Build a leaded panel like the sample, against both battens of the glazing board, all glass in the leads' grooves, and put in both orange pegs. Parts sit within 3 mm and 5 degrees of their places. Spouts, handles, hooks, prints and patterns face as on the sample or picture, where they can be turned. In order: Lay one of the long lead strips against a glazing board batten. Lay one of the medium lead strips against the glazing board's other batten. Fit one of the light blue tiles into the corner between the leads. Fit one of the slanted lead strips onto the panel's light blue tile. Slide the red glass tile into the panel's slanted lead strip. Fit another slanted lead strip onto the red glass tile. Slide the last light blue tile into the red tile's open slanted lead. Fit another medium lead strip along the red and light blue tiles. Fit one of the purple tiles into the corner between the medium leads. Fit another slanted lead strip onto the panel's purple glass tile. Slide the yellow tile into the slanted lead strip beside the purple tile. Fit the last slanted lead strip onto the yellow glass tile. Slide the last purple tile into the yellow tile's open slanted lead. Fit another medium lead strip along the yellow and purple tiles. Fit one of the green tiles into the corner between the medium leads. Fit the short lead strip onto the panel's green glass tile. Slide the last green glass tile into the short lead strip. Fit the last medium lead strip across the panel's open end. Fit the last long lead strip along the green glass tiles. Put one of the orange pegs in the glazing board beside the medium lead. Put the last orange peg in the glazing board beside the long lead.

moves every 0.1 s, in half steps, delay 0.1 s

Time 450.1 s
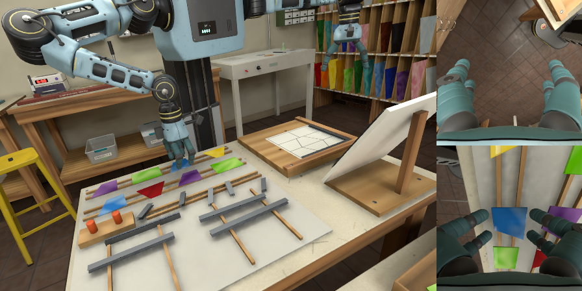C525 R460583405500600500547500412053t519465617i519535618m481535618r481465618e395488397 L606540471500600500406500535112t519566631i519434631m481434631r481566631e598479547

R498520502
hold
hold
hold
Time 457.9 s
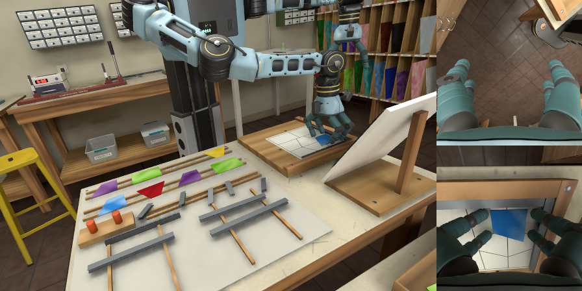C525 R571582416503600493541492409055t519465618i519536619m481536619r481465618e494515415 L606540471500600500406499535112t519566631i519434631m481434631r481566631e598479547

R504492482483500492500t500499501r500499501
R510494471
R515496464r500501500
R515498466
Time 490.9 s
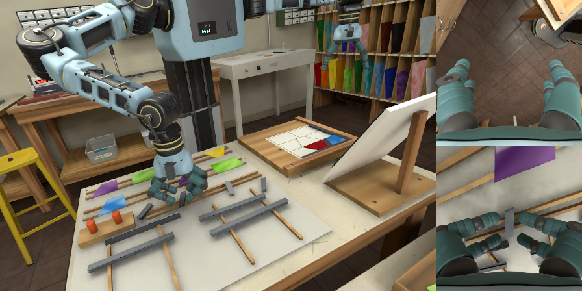C525 R466585362501600500600499506022t519481609i519519609m481519609r481481609e403497392 L606540471500600500406500535112t519566631i519434631m481434631r481566631e598479547

hold
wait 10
Rt500505500i500495501m500495500r500505500
hold
Rt500505500i500495500m500495500r500505500
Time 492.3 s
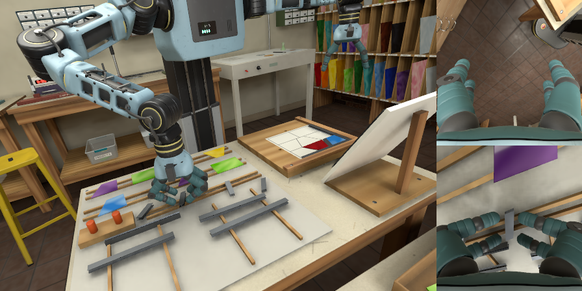C525 R466585362501600500600499506020t519482609i519518609m481518610r481482609e403497392 L606540471500600500406500535112t519566631i519434631m481434631r481566631e598479547

Rt500505500i500495500m500495500r500505500
Rt500505500i500495500m500495500r500505500
Rt500505500i500495500m500495500r500505500
Rt500505500i500495500m500495500r500505500
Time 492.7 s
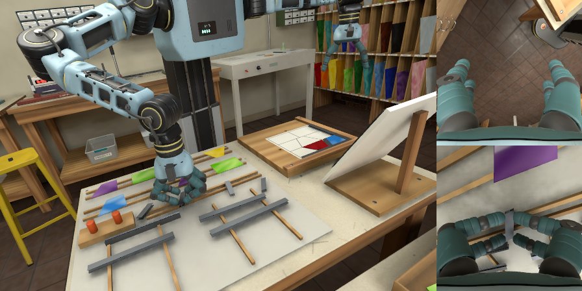C525 R466585362501600500600499506007t519488609i519512609m481512610r481488609e403497392 L606540471500600500406500535112t519566631i519434631m481434631r481566631e598479547

Rt500500499i500499499m500499499r500501499
Rt500501499i500498498m500498498r500502498
Rt500503498i500495497m500495497r500505497
Rm500495497
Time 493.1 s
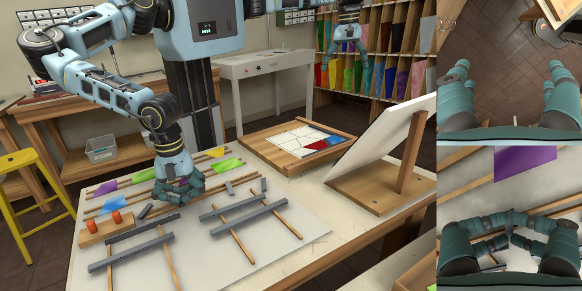C525 R466585362501600500600499506002t519491608i519509608m481509609r481491609e403497392 L606540471500600500406500535112t519566631i519434631m481434631r481566631e598479547

hold
hold
R498486502r500504497 L487502493498496508500t500494500i500506500m500506500r500494500
R501468504500500498500 L475506481497492516500t500488500i500512500m500512500r500488500
R514448513504498491500 L452514464494484531500t500488500i500512500m500512500r500488500
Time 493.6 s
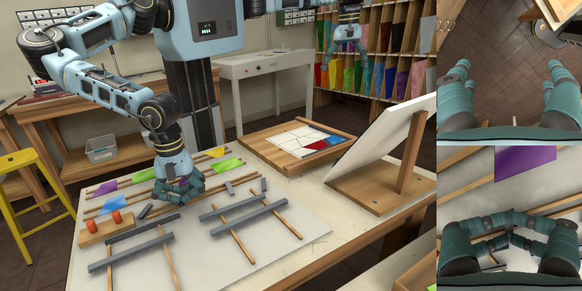C525 R466584362501600500600499506000t519492609i519508609m481508609r481492609e403497392 L605540471498600500406498534110t519563631i519437631m481437631r481563631e598479547

R533436527509492477500 L433522448491476545500t500489500i500511500m500511500r500489500
R563438552517486457500 L410528429490470561500t500489500i500511500m500511500r500489500
R589448573525478438500 L395534415487464573500t500489495i500511497m500511497r500489497
R608456589532474423500 L382538407486460581500t500489490i500511493m500511493r500489493
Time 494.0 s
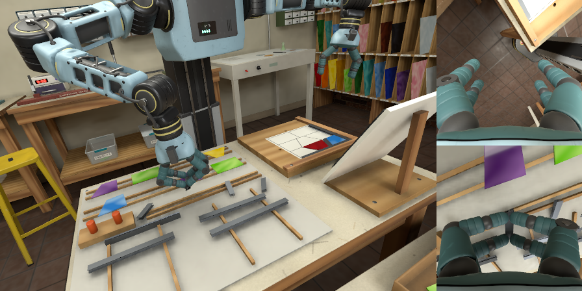C525 R473575367515599506598485510000t519492609i519508609m481508609r481492609e400492392 L593544462473596495406475523081t519548631i519451631m481451631r481549631e600480541

R617462597533472417500 L377540403485456583500t500483483i500513486m500513486r500487486
R623462599534474413500 L375542401485456585500t500486484i500516483m500516483r500484483e507548446
R623464599534474413500 L373542401485454585500t500489488i500513486m500513486r500487486e503556447
R625466597534474411500 L373544401482454586500t500492493i500510489m500510489r500490489
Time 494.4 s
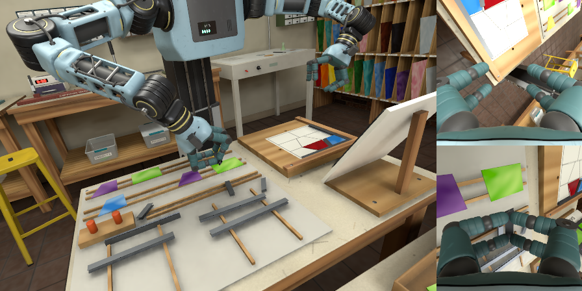C525 R492569383552581528580443517000t519492609i519508609m481508609r481492609e399492394 L573550446437575479423437506045t519529614i519468618m481468618r481533618e602486532

R625466597534474411500e542594504 L373544401483454584500t500491497i500508494m500508494r500492494
R627466597534474411500 L373544403485454585500t500497498i500508496m500508496r500492496
R626468595534474413500 L374540405485456583500t500496499i500503498m500503498r500497498
R615474589530478420500 L385532413486458577500i500505499m500505499r500495499
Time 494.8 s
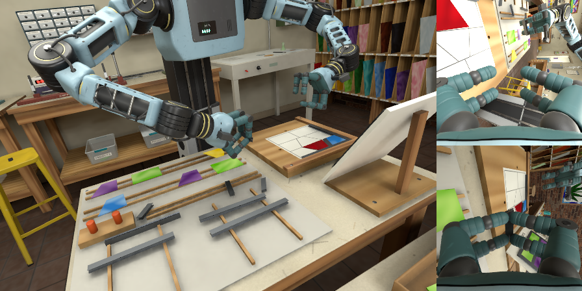C525 R513563398576543549543410513000t519492609i519508609m481508609r481492609e404504394 L552556429418538457459409498028t519522609i519477610m481477610r481523610e600499523

R600480580527480430500 L401524423489462565500t500496498i500505497m500505497r500495497
R577486565521486447500 L424514442490470551500t500499500i500503500m500503500r500497500
R554492548514490462500e563572541 L443508460493478535500t500496498i500506497m500506497r500494497
R531496529509494477500 L466504477496486522500t500500501i500500501m500500501r500500501
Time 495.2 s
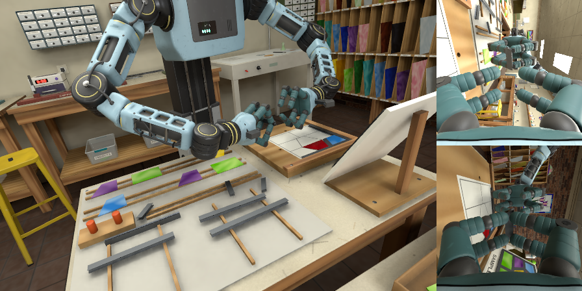C525 R527560409579509561509401503000t519492609i519508609m481508609r481492609e418524400 L538559418419509442490400498021t519519608i519481608m481481608r481519608e592517517

Lt500501501i500499501m500499501r500501501
L493500496
hold
hold
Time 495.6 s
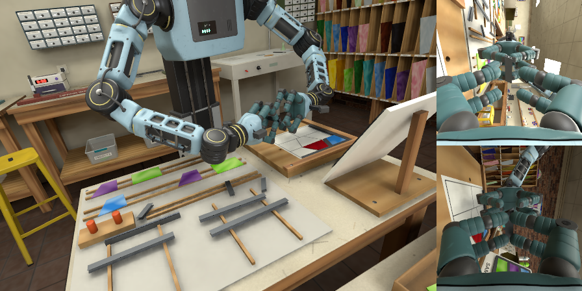C525 R531559412578499563499400500000t519492609i519508609m481508609r481492609e423530404 L534559415422500437500400499021t519519609i519482609m481482609r481518609e588522516

hold
L493496496
L486496491
L478494485
L477496483
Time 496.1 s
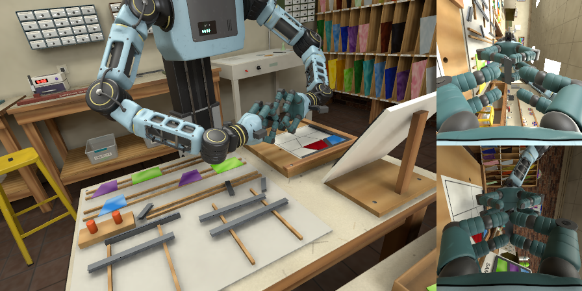C525 R531559413578499563500400500000t519492609i519508609m481508609r481492609e423530404 L533559414422500437500400500022t519519609i519481609m481481609r481519609e587523516

L477498483
L480498486
L486498491
hold
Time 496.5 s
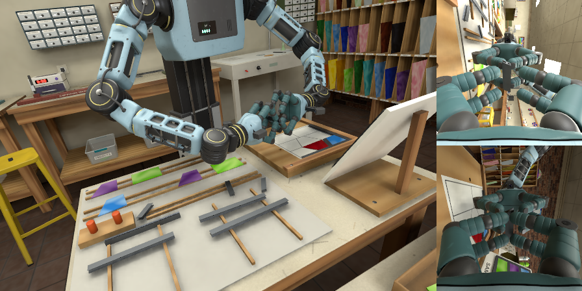C525 R531559412578499563500400499000t519492609i519508609m481508609r481492609e423530404 L530559411422500437500400500022t519519609i519481609m481481609r481519609e586524513

hold
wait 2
Lt500495500i500505500m500505500r500495500
hold
Rt500503498i500495496r500504498 Lt500495500
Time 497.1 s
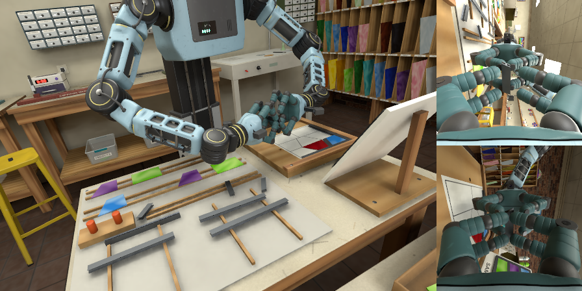C525 R531559413578499563500400499000t519492609i519508609m481508609r481492609e423530404 L529558411422500437500400500020t519518609i519482609m481482609r481518609e586524512

Lt500495500i500505500m500505500r500495500
Lt500495500i500505500m500505500r500495500
Lt500495500i500499500m500500501r500495500
Lt500495500i500498500m500498500r500495500
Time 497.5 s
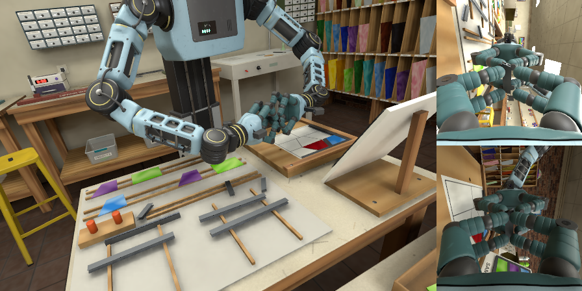C525 R531559412578499563500400500000t519492609i519508609m481508609r481492609e423530404 L529558411422500437500400500008t519512609i519488609m481488609r481512609e586524513

Lt500495500r500495500
Lt500495500r500495500
Lt500500499i500502499m500502499r500499499
Lt500499499i500506498m500506498r500497498
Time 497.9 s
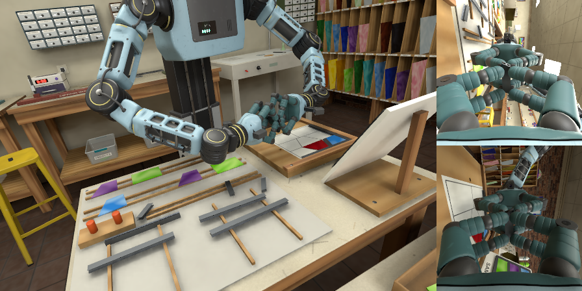C525 R531559412578499563500400500000t519492609i519508609m481508609r481492609e423530404 L529558411422500437500400500003t519506609i519486609m481486609r481506609e586524512

Lt500498498i500507497m500507497r500497497
Lm500506498
hold
hold
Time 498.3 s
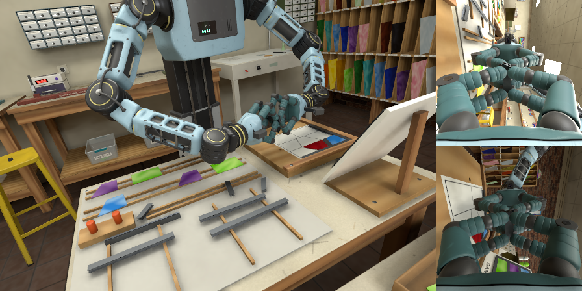C525 R531559412578499563500400499000t519492609i519508609m481508609r481492609e423530404 L529558411422500437500400500001t519506608i519489608m481489608r481506608e586524513

Rt500501499i500497498m500498499r500502499
Rt500499500i500499500m500500499r500499500
Rt500498500i500502500m500502500r500498500
Rt500495500i500505500m500505500r500495500
Rt500490500i500511500m500511500r500489500
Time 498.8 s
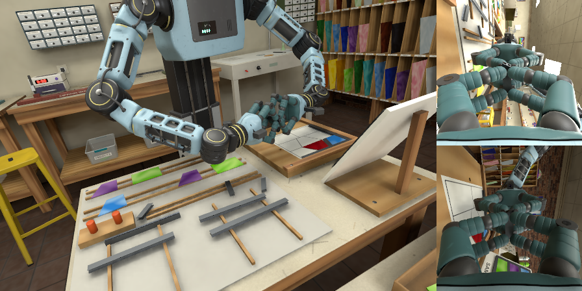C525 R531559412578499563500400499001t519492609i519508609m481509609r481492609e423530404 L529558411422500437500400500000t519506608i519489608m481489608r481506608e586524512

Rt500482504i500522503m500520503r500482504
Rt500478509i500524509m500523509r500478509
Ri500517508m500517508
Rr500489505
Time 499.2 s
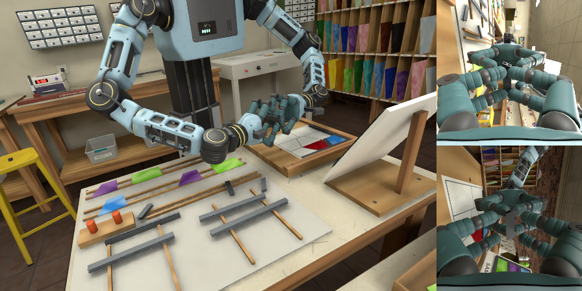C525 R531559412578499563500400499028t519478611i519522611m481522611r481479611e423530404 L529558411422500437500400500000t519506608i519489608m481489609r481506608e586524512

hold
hold
hold
R493498496 L507500507
R480498486e491502506 L521500519
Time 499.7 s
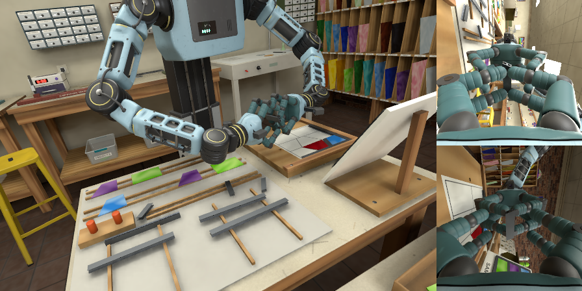C525 R531559413578499563500400499054t519465618i519535618m481535617r481465617e423530404 L529558411422500437500400500000t519506608i519489608m481489609r481506608e586524512

R455500470496498501500e479494504 L535500519508498491500
R426500452491494502500 L545502511521498478500
R396502438477486503500 L552504494537496461500e562408484
R367502430458472508500 L556506477552494445500
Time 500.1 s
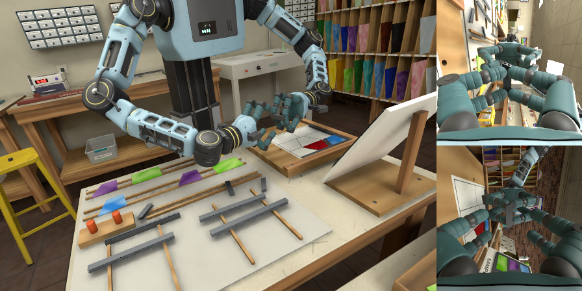C525 R526559409577501564500400501054t519465618i519535618m481535617r481465617e420529404 L533559413423506437496400496000t519506608i519489608m481489609r481506608e589521515

R348502426443462511500 L561508463562492437500
R336502426432454511500e441406457 L561510459567490430500
R329502426430452512500e442400464 L561516459570488428500
R327500428428452512500 L560526465570488425500
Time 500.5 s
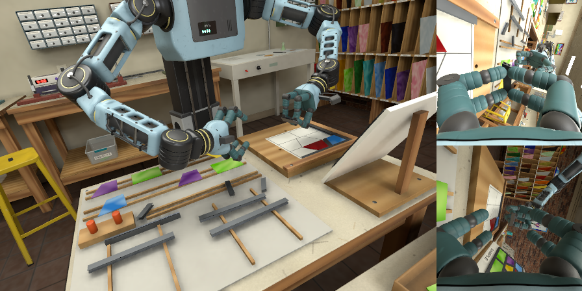C525 R503560398565523572503404528054t519465618i519535618m481535618r481465617e410518399 L541562408432547444467412466000t519506608i519489608m481489609r481506608e599499503

R327500428428450514500 L555536472571488423500
R328500430428450514500 L548544477571488421500
R328502430428450514500 L534548482569490424500e341422347
R328500432428450514500 L519550488561490431500e354486376
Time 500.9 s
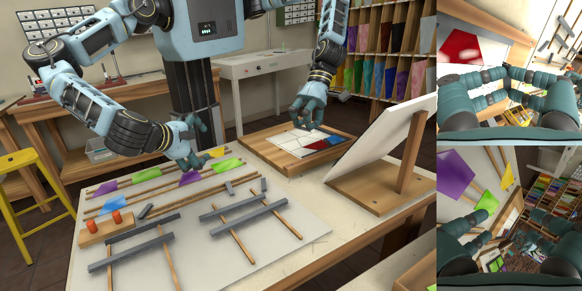C525 R476562386544555571497422562054t519465618i519535618m481535618r481465617e400501395 L549569404461586467442449437000t519506608i519489608m481489609r481506608e587468475

R330500433427450516500 L506546491550492443500e387530412
R330500435427450516500e474350519 L498538498537494457500e421546439
R331504437425450515500e482354527 L494524499524496470500e450542465
R333510437425450515500 L493514503e471528480
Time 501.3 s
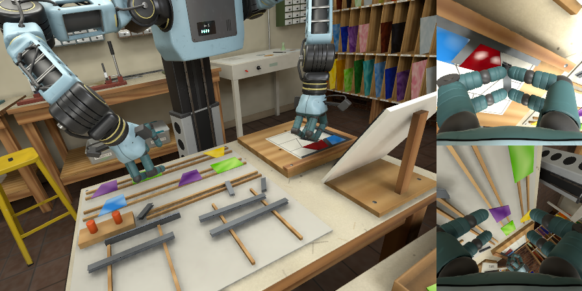C525 R448563375522582552483451585054t519465618i519535618m481535618r481465617e394478397 L553576402493600494435491425000t519506608i519489608m481489609r481506608e568468459

R353530448427452516500
R389556463432454515500
R431570480443462511500
R467566491458470508500
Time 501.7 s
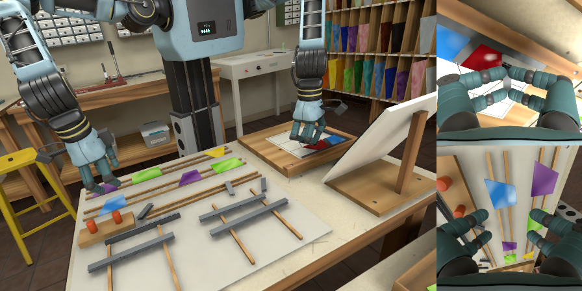C525 R424568365505598519462484591054t519465618i519535618m481535618r481465617e392461402 L552578402500600499435499424000t519506608i519489608m481489609r481506608e565471457

R490550500473482505500
hold
hold
hold
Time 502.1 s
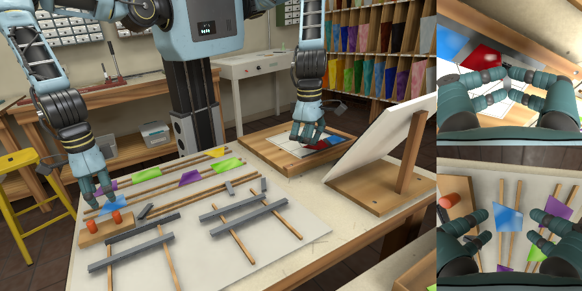C525 R420577363500600501450499587054t519465618i519535618m481535618r481465617e393461401 L552578402500600500435500424000t519506608i519489608m481489609r481506608e565471457

hold
Lt500498499m500505496r500497498
hold
hold
